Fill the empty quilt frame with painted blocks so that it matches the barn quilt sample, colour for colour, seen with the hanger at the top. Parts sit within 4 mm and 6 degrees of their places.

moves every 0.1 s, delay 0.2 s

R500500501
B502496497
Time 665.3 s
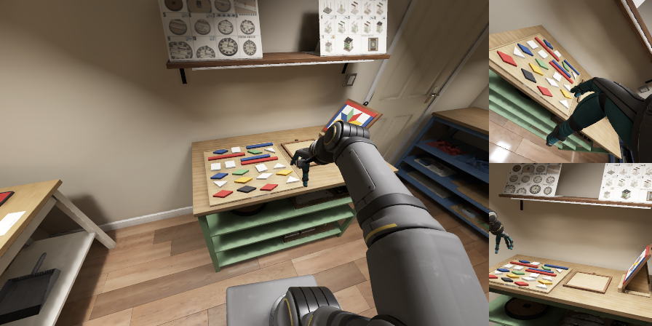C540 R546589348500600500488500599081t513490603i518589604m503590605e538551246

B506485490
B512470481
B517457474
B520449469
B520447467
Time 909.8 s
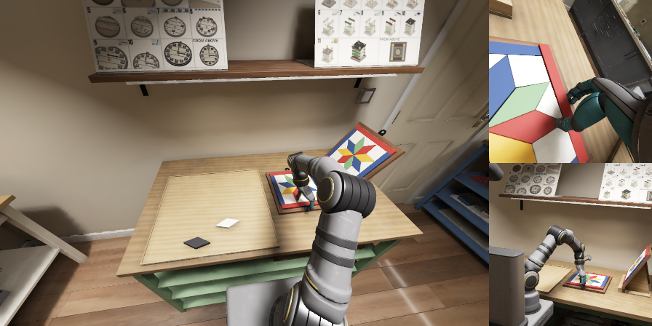C539 R567652365489598515559518422040t512514605i520566606m506566605e554567307

R500496499
hold
hold
hold
R504496501499497500500
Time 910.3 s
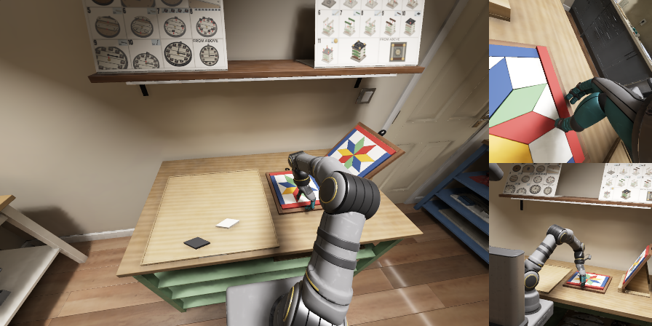C539 R567650365489598515559518422040t512513605i519565605m506566605e554566306

R509493502499493500500
R520493504499484499500
R531496507498475498500
R543498512498464497500
R551499517497455496500i501500501
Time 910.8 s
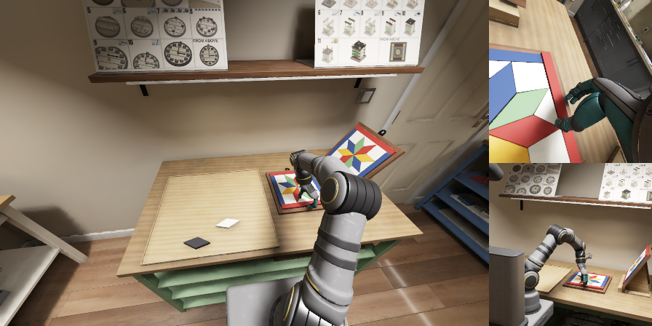C539 R570649365488598513567517428040t512513605i519565605m506566605e555566306

R556499523498448495500e516502494
R557499529498444494500
R553500533499441494500
R547500536500440494500
R539500538502440494500
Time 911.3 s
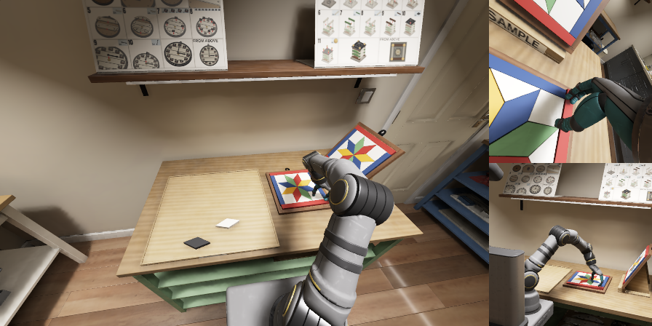C539 R590649373489599502597511481040t512513605i520565606m506566605e559566304

R532499538503440493500e526509491
R524499537504439494500
R516499534505439495500
R508500530506439496500
R501500525507440496500
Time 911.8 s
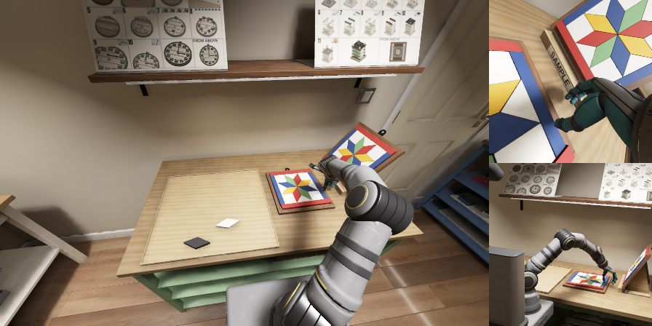C539 R604649387497600497581505558040t512513605i520565606m506566605e568570301

R496499518507440497500
R491498511508440498500e553553474
R489496501508440500500
R487495492509440502500
R487496481508440503500
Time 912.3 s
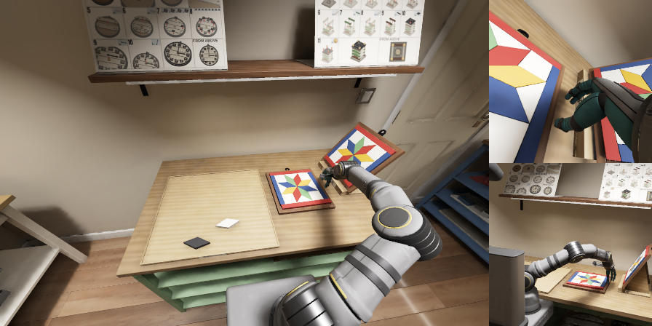C539 R602650395501600503505497600040t512513605i520565606m506566605e589586293

R487497472508440504500
R488498463507441505500
R491499457506443506500
R495499455504450506500
R499499458503457505500
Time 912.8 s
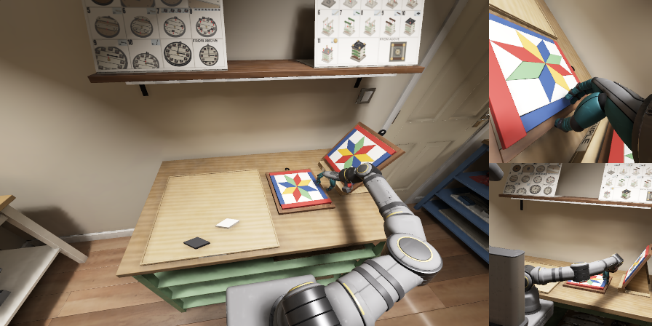C539 R598649385492599510433488573040t512513605i520565606m506566605e597604289

R501500467502469504500e498512506
R501500477501479503500e499510507
R500506487500488502500
R499510494
R498511497
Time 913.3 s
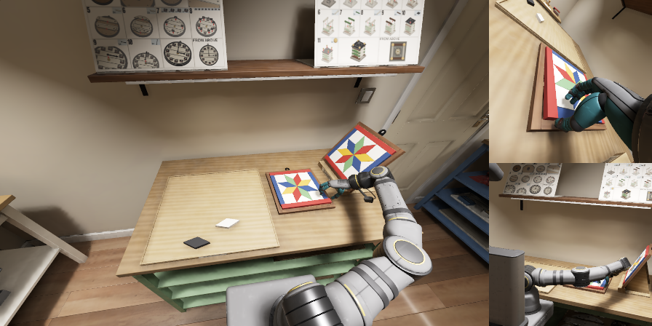C540 R596651372484598508410482539040t512513605i520565606m506566605e595611290

R498508499
R497505499
R495502500
R495501500
R495501500
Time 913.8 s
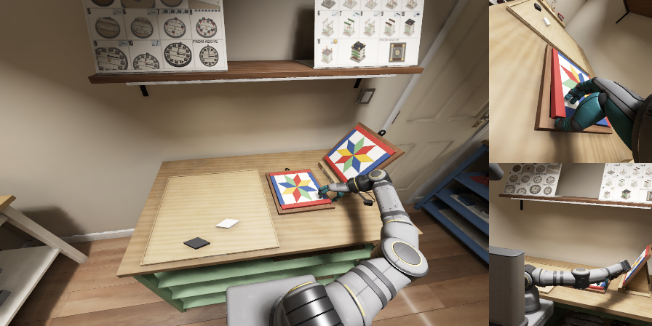C539 R597652372483598507409482538040t512513605i520565606m506566605e597611291

hold
R498501500
R500500500t502503500
R502500501t503503499
R502497501t503503499
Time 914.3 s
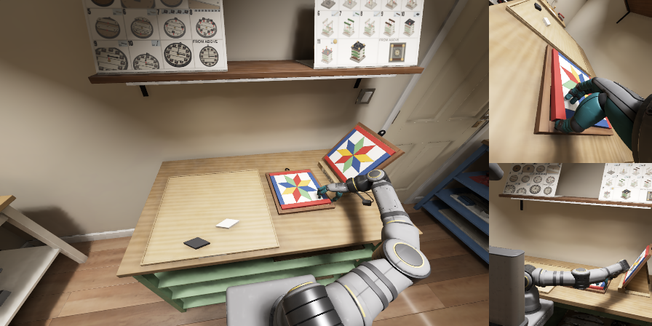C539 R596652372484598507409482537042t511511605i520565606m506566605e597611290

R502494501
Rt499500500
hold
R500498500
hold
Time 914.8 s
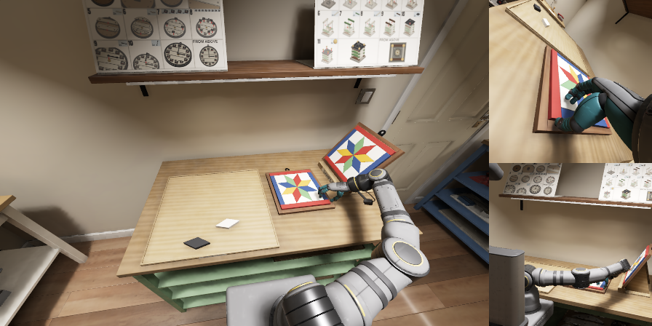C539 R597651372483598507409482538039t513514604i520565606m506566605e597611291

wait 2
R500493500
R500486501
R499479501
R499477503499501499500t500497501i500503500m500502500
R498476505499503499500t500491500i500508499m500508500
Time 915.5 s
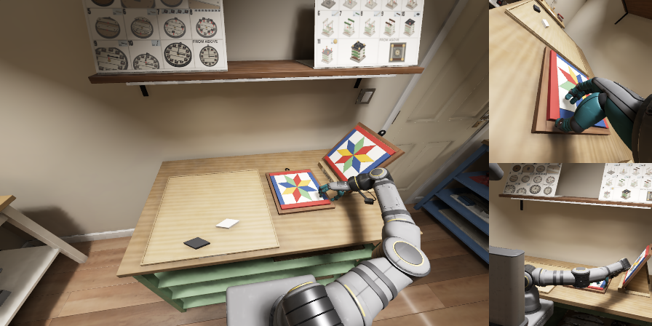C539 R597649372483598507409482538040t512513604i520565606m506566605e597610291

R497477510499506498500t500486500i500513500m500513500
R495482518498512496500t500483500i500516500m500516500
R494487526497518494500t500484499i499514500m500516500
R493485531496523493500
R493478533496525493500i500505499
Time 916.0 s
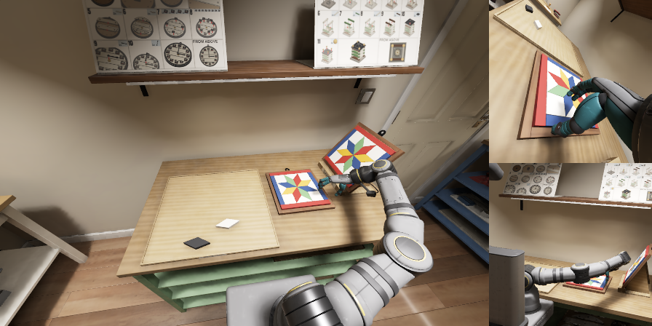C539 R596641374485599507411484543066t512500605i521579606m506579606e595605292

R493471531495526493500i500503499
R494468528495525493500
R495472522495521495500
R496479515497515496500e490487508
R498487509498509498500
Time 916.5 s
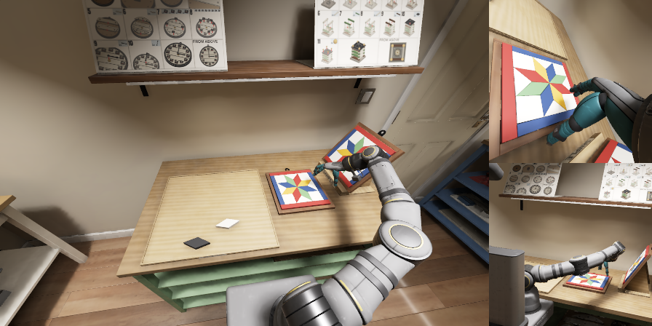C539 R594632386497600503429496570081t512490603i520588605m506589605e592596295

hold
hold
hold
hold
hold
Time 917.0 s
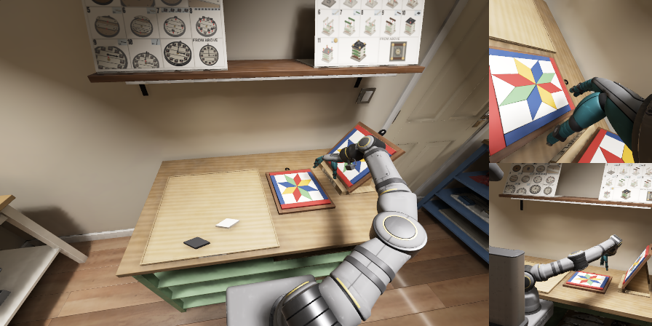C540 R592628389500600500439500579081t512490603i520588605m506589605e587594297

hold
hold
hold
hold
hold
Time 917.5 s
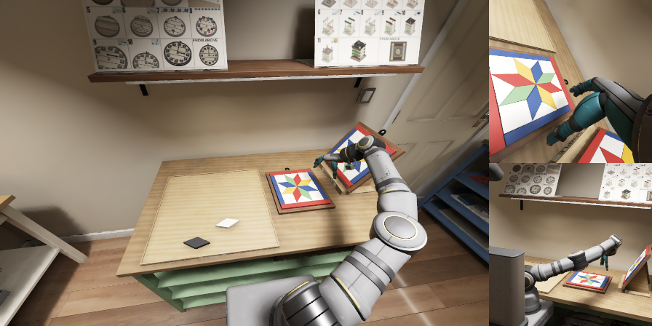C540 R592628389500600500439500579081t512490603i520588605m506589605e587594297

hold
hold
hold
hold
hold
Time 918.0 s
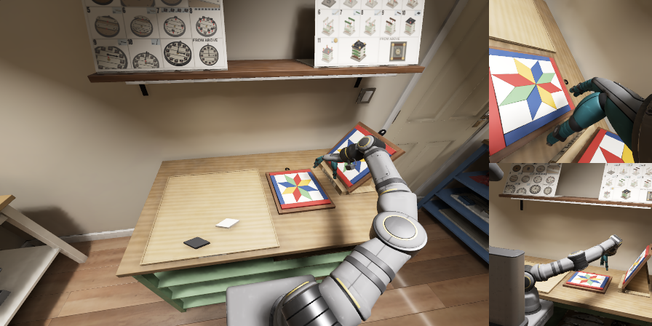C540 R592628389500600500439500579081t512490603i520588605m506589605e587594297

done
